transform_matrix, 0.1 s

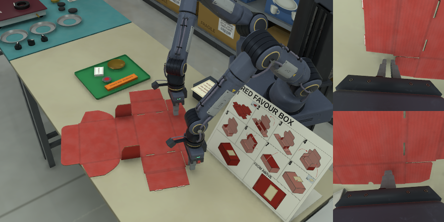R 464 -19 31, 0 10 -99, -8 -99 -10, 0. L 492 272 27, 0 0 -100, -7 -100 0, 12. Base. Camera 833 1059 1052, -22 -71 -67, -96 28 1
right matrix: 0.997 -0.079 0.004 0.464 -0.079 -0.992 0.101 -0.019 -0.004 -0.101 -0.995 0.031; gripper: 0.000
left matrix: 0.997 -0.074 0.004 0.492 -0.074 -0.997 -0.002 0.272 0.004 0.002 -1.000 0.027; gripper: 0.012
base: 0.000 0.000 0.000

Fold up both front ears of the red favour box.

right matrix: 0.997 -0.080 0.008 0.464 -0.080 -0.991 0.103 -0.019 -0.001 -0.104 -0.995 0.019
left matrix: 0.997 -0.075 0.003 0.490 -0.075 -0.997 -0.001 0.274 0.003 0.000 -1.000 0.014; gripper: 0.000
